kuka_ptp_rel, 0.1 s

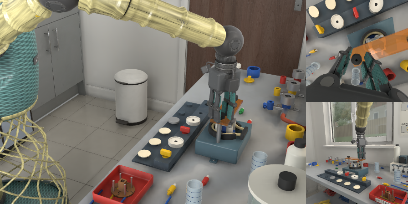R joints 129 33 30 79 -49 -67 -98, 871 -367 159, 0 0 -100, 88 47 0, 36. Torso joints 553. Camera 680 -1482 747, -1 90 -45, 100 2 1

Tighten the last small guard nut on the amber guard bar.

PTP_REL {A1 -0.94, A2 1.08, A3 2.28, A4 -0.03, A5 -1.98, A6 -1.19, A7 -10.58}
